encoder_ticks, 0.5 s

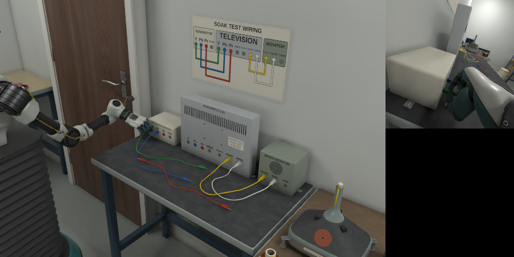R joints 41 -2 57 -62 -80 108, 626 -367 819, 37 -37 -85, -15 -93 34, 0, tips 17 36 106, 18 56 109, 7 46 62, -10 43 56, -22 41 51. Torso joints 272. Base. Camera -712 -1497 1703, 75 49 -44, 54 -84 0
2514,2028,2702,1341,1135,3280,0,17,36,106,18,56,109,7,46,62,-10,43,56,-22,41,51,272,0,0,2048

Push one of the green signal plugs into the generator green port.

2511,2027,2706,1340,1137,3282,9,17,28,106,17,64,108,7,45,65,-10,42,57,-21,41,52,272,0,0,2048
